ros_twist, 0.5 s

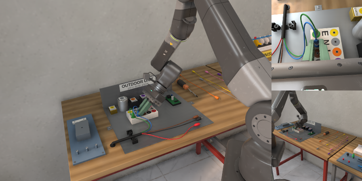R 535 -183 827, 49 53 -69, 73 -68 1, 11. Base. Camera 168 496 1333, 43 -78 -46, -89 -44 -10

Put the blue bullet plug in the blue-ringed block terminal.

twist: {linear: {x: -0.001, y: -0.002, z: 0.002}, angular: {x: 0.00, y: 0.00, z: 0.00}}
gripper: {position: 0.026}
cmd_vel: {linear: {x: 0.000, y: 0.000}, angular: {z: 0.000}}
